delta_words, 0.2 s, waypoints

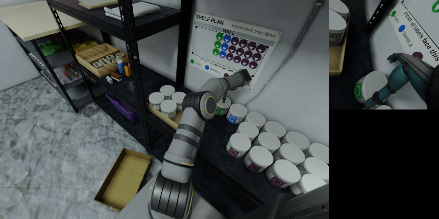R 314 574 656, 0 100 0, -6 0 100, 81, tips 13 -24 96, 18 102 96, 3 103 97. Base. Head -48 47. Camera 1245, 0 73 69, 100 0 0

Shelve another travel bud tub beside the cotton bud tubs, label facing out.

R left 36 up 16 away 5 cw 1t500499499i500500500m500500500 E500500
